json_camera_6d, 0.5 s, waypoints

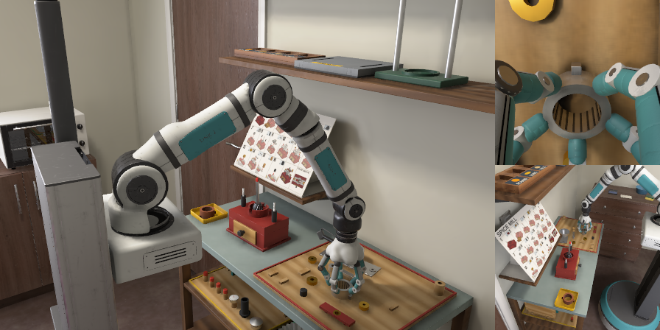R 278 347 1319, 0 94 34, 95 11 -30, 54, tips 0 -35 146, 33 -10 146, 20 28 145, -21 29 146, -33 -11 146. Camera 818, 0 -94 -34
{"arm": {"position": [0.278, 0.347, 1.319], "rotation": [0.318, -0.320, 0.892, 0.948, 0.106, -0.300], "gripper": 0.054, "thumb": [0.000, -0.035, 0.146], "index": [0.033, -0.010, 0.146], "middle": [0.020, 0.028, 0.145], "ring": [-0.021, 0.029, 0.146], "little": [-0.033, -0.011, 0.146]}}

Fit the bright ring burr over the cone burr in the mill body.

{"arm": {"position": [0.278, 0.305, 1.305], "rotation": [0.260, -0.325, 0.909, 0.966, 0.087, -0.245], "gripper": 0.038, "thumb": [0.000, -0.014, 0.136], "index": [0.001, -0.001, 0.129], "middle": [0.002, 0.003, 0.130], "ring": [-0.003, 0.003, 0.130], "little": [-0.003, -0.001, 0.130]}}
